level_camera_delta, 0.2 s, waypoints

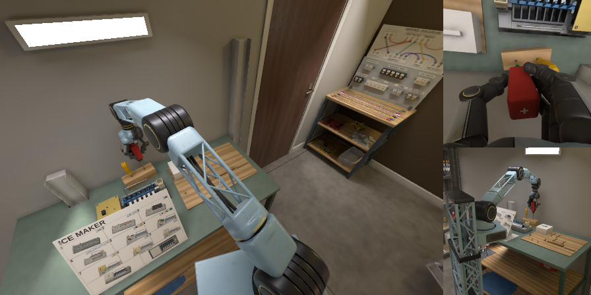R -491 701 701, -6 100 -3, -83 -7 -56, 37, tips 0 -26 176, 30 20 177, 0 34 179, -30 20 177. Base. Camera 928, 0 69 73, 100 0 0

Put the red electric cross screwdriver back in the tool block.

R500507499500500500485t500512496i500499500m500479494r500499500 B500500500
